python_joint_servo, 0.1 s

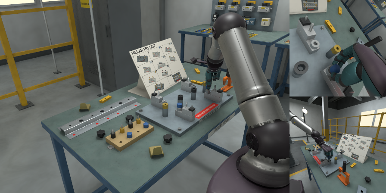R joints 32 48 -21 75 13 23 8, 527 -481 73, 2 0 -100, 50 -86 1, 16, tips 14 30 124, 24 61 126, 7 61 125, -10 43 56, -22 42 51. Torso joints 685. Base. Camera -62 555 591, 65 -61 -45, -70 -72 -4
arm.servo_j([0.565, 0.838, -0.360, 1.308, 0.222, 0.393, 0.145])
arm.gripper.move(0.016)
arm.move_thumb(0.014, 0.030, 0.124)
arm.move_index(0.024, 0.061, 0.126)
arm.move_middle(0.007, 0.061, 0.125)
arm.move_ring(-0.010, 0.043, 0.056)
arm.move_little(-0.022, 0.042, 0.051)
torso.move(0.685)
base.move(0.000, 0.000, 0.000)

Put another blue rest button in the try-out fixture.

arm.servo_j([0.570, 0.854, -0.354, 1.312, 0.225, 0.373, 0.143])
arm.gripper.move(0.001)
arm.move_thumb(0.017, 0.046, 0.119)
arm.move_index(0.022, 0.051, 0.122)
arm.move_middle(0.006, 0.056, 0.123)
arm.move_ring(-0.010, 0.042, 0.056)
